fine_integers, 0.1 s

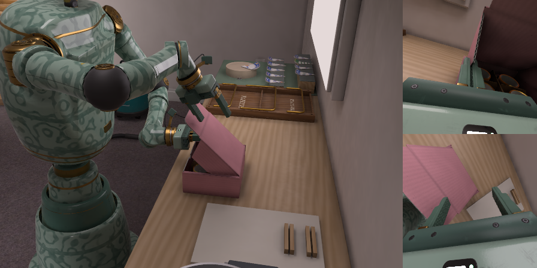R 518 -72 255, 46 22 -86, 87 -33 37, 85. L 489 78 105, 100 6 6, 6 -100 5, 2. Base. Camera 672 -1102 726, -16 88 -46, 98 18 0
51757,-7233,25544,23571,17538,7794,8529,48851,7781,10461,-21435,-1162,-22765,220,0,0,0

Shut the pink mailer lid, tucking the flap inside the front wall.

51553,-5199,25561,22932,18938,5873,8529,48912,7791,10439,-21383,-1190,-22706,23,1,-10,0
